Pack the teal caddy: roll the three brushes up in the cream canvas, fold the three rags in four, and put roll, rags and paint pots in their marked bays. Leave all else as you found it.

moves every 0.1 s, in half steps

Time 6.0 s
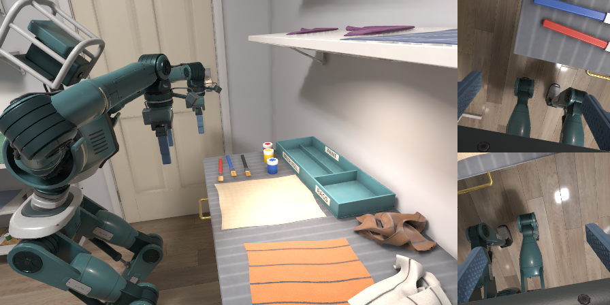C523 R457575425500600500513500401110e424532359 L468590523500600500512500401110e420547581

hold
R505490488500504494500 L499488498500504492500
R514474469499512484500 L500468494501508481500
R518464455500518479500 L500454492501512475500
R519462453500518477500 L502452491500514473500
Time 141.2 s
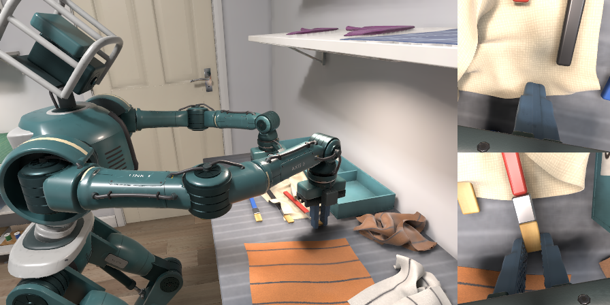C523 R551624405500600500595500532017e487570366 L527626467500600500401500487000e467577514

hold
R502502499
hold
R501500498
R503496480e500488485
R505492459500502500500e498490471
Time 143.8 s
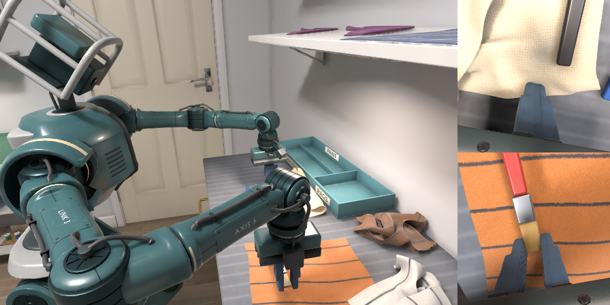C523 R520621354500600500599500513017e458567313 L527626467500600500401500487000e467577514

R494520493
R494520495
R494518495
R494518495
hold
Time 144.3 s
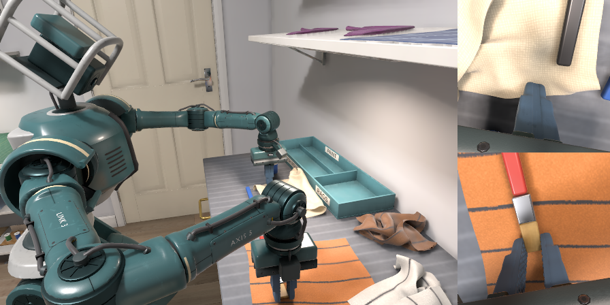C523 R518626353500600500599500513017e456569312 L527626467500600500401500487000e467577514

R500504500
hold
hold
hold
R501500502500502500513
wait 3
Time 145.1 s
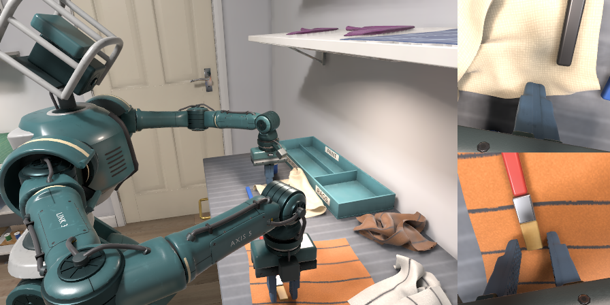C523 R518626353500600500599500513030e456569312 L527626467500600500401500487000e467577514

hold
hold
R503488503
R505474509
R504466513
R505470517500498500500
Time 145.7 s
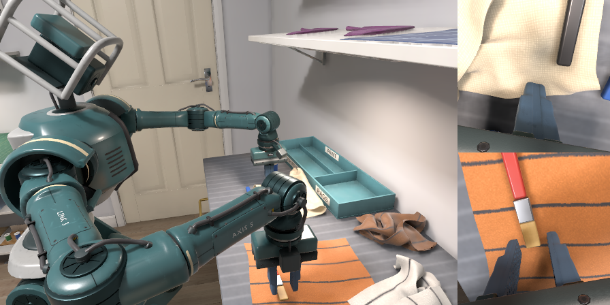C523 R519621355500600500599500512030e457568313 L527626467500600500401500487000e467577514

R514480546500496500500
R521492579500496500500e550494543
R524498595500496500500e558492554
R524500595500494500500
R524498595500494500500
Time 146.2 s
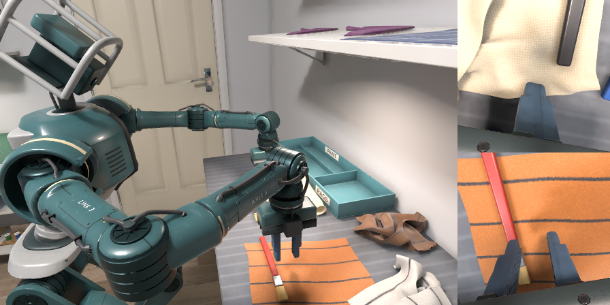C523 R524618375500600500599500517030e469567324 L527626467500600500401500487000e467577514

R526498595500494500500
R523498593500494500500
R523498593500496500500
R524498595500496500500e538494578
R525500591502494499500e531492576
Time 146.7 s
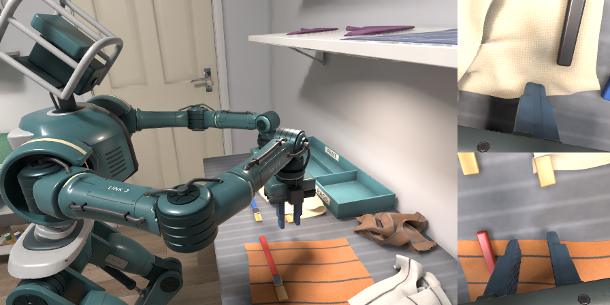C523 R530617398500600499598500521030e481566345 L527626467500600500401500487000e467577514

R517508566
R511516536
R507522525
R507522523
R504520513
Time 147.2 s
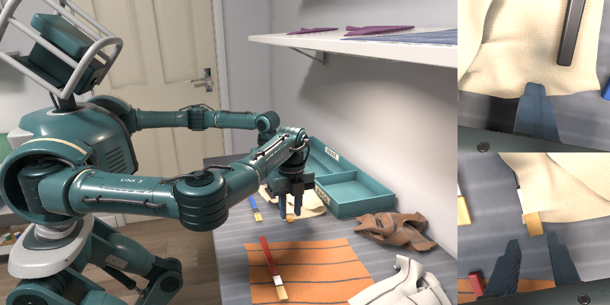C523 R534621413500600500597500523030e485568356 L527626467500600500401500487000e467577514

R503516503
R502514501
R501514502
R500514500
R500514500
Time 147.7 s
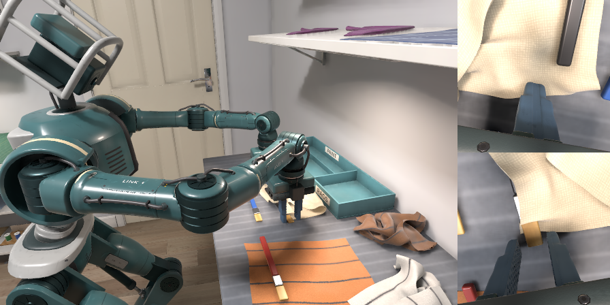C523 R534625413500600500597500523030e485570356 L527626467500600500401500487000e467577514

hold
hold
hold
R502500499500500500492
hold
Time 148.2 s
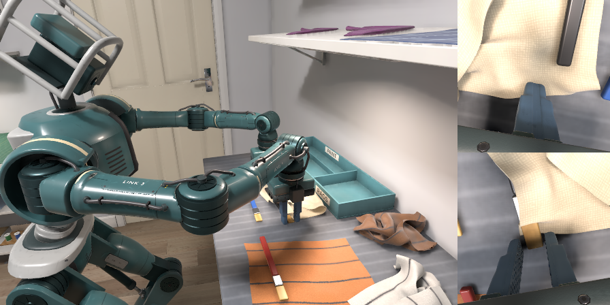C523 R534626413500600500597500523022e485570356 L527626467500600500401500487000e467577514

R500502500500500500492
R500502500500500500492
R500500500500500500492
hold
R500500500500500500493
hold
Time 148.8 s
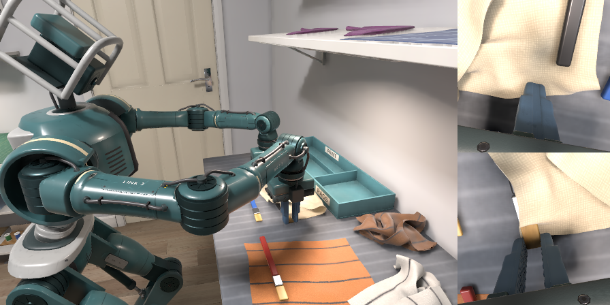C523 R534626413501600500597499523017e485570356 L527626467500600500401500487000e467577514

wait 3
R502502499
R503502495
R503500491
R503498489
R503498491
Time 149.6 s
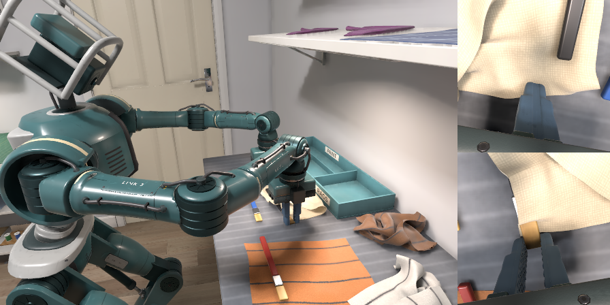C523 R535626412500600500597499523017e485570355 L527626467500600500401500487000e467577514

R503500491
R503500489
R504500484
R504500480
R506500477
